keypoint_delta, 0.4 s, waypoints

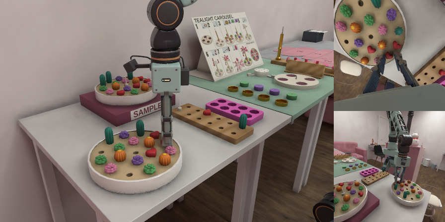R -5 320 569, 0 100 -1, -3 1 100, 30. Camera 377, -1 41 91, 100 2 0

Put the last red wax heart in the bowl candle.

R518470527503500499497500499
